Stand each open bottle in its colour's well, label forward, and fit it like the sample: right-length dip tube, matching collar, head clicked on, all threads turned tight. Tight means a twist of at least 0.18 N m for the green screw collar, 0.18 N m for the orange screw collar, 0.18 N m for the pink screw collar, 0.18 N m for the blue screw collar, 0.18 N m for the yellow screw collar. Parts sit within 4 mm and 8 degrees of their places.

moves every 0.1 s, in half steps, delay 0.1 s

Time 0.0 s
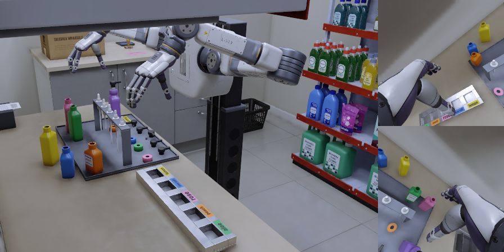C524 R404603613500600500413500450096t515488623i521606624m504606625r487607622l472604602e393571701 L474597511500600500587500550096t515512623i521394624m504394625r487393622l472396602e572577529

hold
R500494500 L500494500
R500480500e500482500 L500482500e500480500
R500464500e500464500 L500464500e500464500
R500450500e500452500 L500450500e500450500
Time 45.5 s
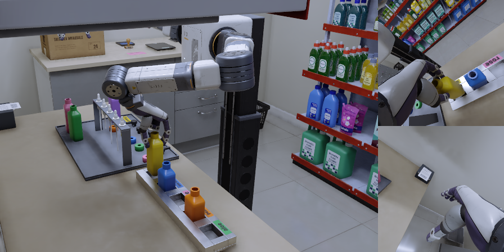C524 R374585682500600500410500456096t515488623i521606624m504606625r487607622l472604602e444572751 L477635512501600498414500450032t515479624i523432626m506431625r490457556l478458551e530573495

L499536498
L500522500
L500506500
hold
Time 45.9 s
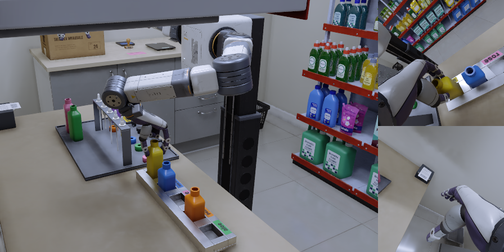C524 R374585682500600500410500456096t515488623i521606624m504606625r487607622l472604602e444572751 L477639512501600498414500450032t515479624i523432626m506432625r490457556l478458551e530574496

hold
L500500500t502481496i499509497m500508497
L500498500t501494499i500503499m500503499
L500496500t500501500i500499500m500499500
L500490500t500503500i500497500m500497500
L500468500t500504500i500495500m500495500
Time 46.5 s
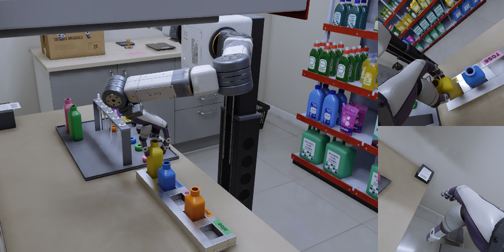C524 R374585682500600500410500456096t515488623i521606624m504606625r487607622l472604602e444572751 L477638512501600498414500450037t515482624i524430626m506430625r490457556l478458551e530574495

L500446500500498500500t500514500i500483500m500484500r500502504l501502502
L500430500500486500500t500510500i500486500m500487500l500501503
L498430501500472500500t500505500r500502507l500502505e516472500
L492432507500456500500i500499500r500500504l500500504
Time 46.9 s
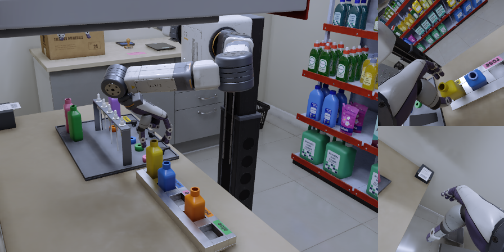C524 R374586682500600500410500456096t515488623i521606624m504606625r487607622l472604602e444572751 L476627512501600498417500444061t515492625i524415626m506416625r490459559l478460554e532570495

L483440514500442500500r500500504
L467458529500436500500l501500502
L453478541500436500500r500500502l500500502
L441494551501434502500
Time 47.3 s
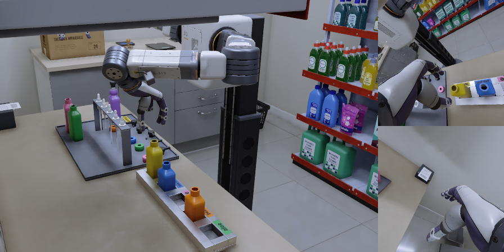C524 R374585682500600500410500456096t515488623i521606624m504606625r487607622l472604602e444571751 L472617517502600498445499416061t515491625i524415626m506415625r490459564l478460558e533568495

L437500555501434502500r500501501l500500501e486496502
L435504559501436502500r500501501e489492502
L435504559501436502500
L435504559501434502500l501501501
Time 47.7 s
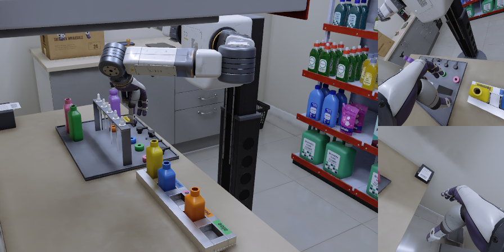C524 R374585682500600500410500456096t515488623i521606624m504606625r487607622l472604602e444571751 L457616529502600500494500400061t515491625i524415626m506415625r490460566l478460559e531567496

L434504558501434502500
L435504559500436503500
L433506561500436503500e483484504
L435506559500436503500e477476507
